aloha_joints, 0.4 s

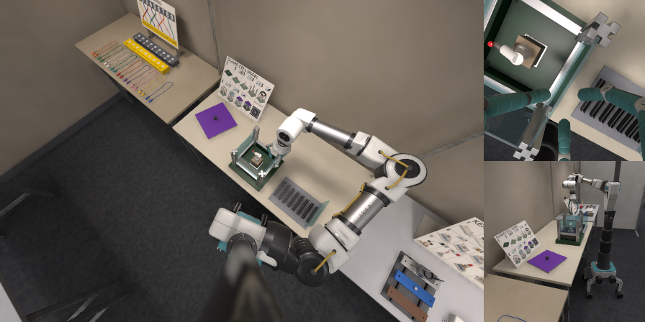R joints 109 27 -106 107 -76 78 2, 413 -5 1129, -1 1 -100, -28 -96 0, 39, tips 0 -26 200, 22 13 200, -22 13 200. Torso joints 492. Base. Head 24 69. Camera 29 17 1992, 33 15 -93, 40 -92 0
[1.894, 0.477, -1.858, 1.867, -1.323, 1.361, 0.034, 0.22, 0.000, -0.026, 0.200, 0.022, 0.013, 0.200, -0.022, 0.013, 0.200, 0.492, 0.000, 0.000, 0.000, 0.415, 1.200]

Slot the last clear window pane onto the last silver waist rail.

[1.934, 0.707, -1.891, 2.057, -1.353, 1.373, -0.004, 0.27, 0.000, -0.030, 0.200, 0.026, 0.015, 0.200, -0.026, 0.014, 0.200, 0.493, 0.000, 0.000, 0.000, 0.415, 1.200]
